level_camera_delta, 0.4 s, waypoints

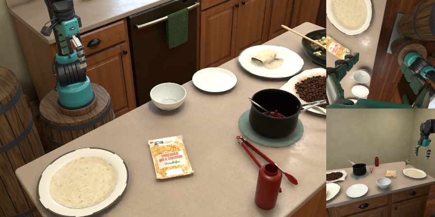R -341 666 1135, 0 100 0, -62 0 78, 116. Camera 1894, -3 62 78, 100 5 0

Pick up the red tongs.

R509503497501503500497
